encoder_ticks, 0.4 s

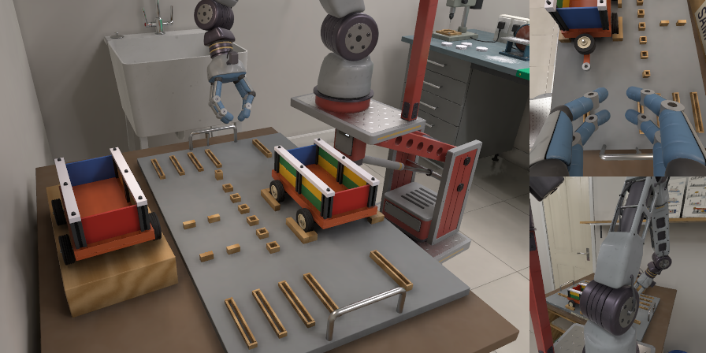R joints 18 20 136 50 41 -53, 651 12 138, 8 51 -86, 99 -15 0, 24, tips 18 -20 146, 18 20 146, -18 18 147, -18 -19 147. Torso joints 416. Base. Camera 1171 926 546, -49 -73 -48, -83 55 1
2256,2273,3598,2618,2519,1445,24,18,-20,146,18,20,146,-18,18,147,-18,-19,147,416,0,0,2048

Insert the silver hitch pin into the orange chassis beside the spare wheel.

2495,2476,3431,2609,2779,1241,22,18,-20,147,18,19,146,-18,19,147,-18,-20,147,416,0,0,2048
